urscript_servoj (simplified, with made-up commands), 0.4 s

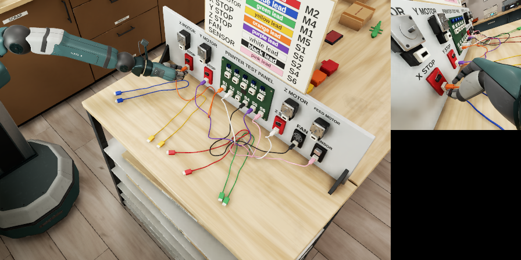R joints -52 74 43 -3 75, 580 718 54, -4 88 -47, 100 2 -5, 8, tips 16 30 124, 15 64 125, 6 43 73. Torso joints 610. Base. Camera 1394 35 1009, -46 42 -78, 68 73 -1
servoj([-0.9030, 1.2911, 0.7459, -0.0466, 1.3024])
rq_move(234)
set_thumb([0.016, 0.030, 0.124])
set_index([0.015, 0.064, 0.125])
set_middle([0.006, 0.043, 0.073])
set_torso([0.610])
set_base([0.000, 0.000, 0.0000])

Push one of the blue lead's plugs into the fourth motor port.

servoj([-0.8861, 1.1326, 0.9935, -0.1372, 1.3012])
rq_move(213)
set_thumb([0.016, 0.025, 0.124])
set_index([0.015, 0.069, 0.125])
set_middle([0.007, 0.044, 0.074])
set_base([0.000, 0.000, 0.0007])
